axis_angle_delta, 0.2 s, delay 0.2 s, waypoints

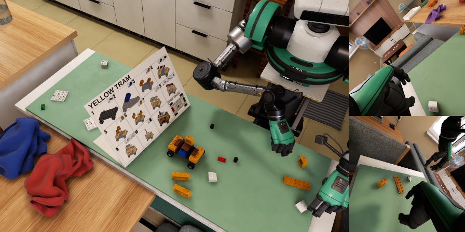R 415 68 112, 1 -1 -100, 56 83 0, 27, tips 15 18 124, 15 76 126, 6 43 74, -10 40 66, -21 39 60. L 582 235 163, 0 -1 -100, -100 6 0, 39, tips 15 -20 125, 24 -74 126, 6 -74 126, -10 -40 66, -21 -39 59. Base. Camera 1104 48 1017, -52 -34 -78, -54 84 0

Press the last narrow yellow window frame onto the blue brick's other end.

right position: -3.8 8.3 -1.5; rotation: 0.06 0.00 -1.00 9.4; gripper: 2.7; thumb: 0.0 0.0 0.0; middle: 0.0 0.0 0.0; ring: 0.0 0.0 0.0; little: 0.0 0.0 0.0
left position: 0.1 0.0 0.0; gripper: 3.9; thumb: 0.0 -0.1 -0.1; index: 0.0 0.0 0.0; middle: 0.0 0.0 -0.1; ring: 0.0 0.0 -0.1; little: 0.0 0.0 0.0
base: 0.0 0.0 0.0
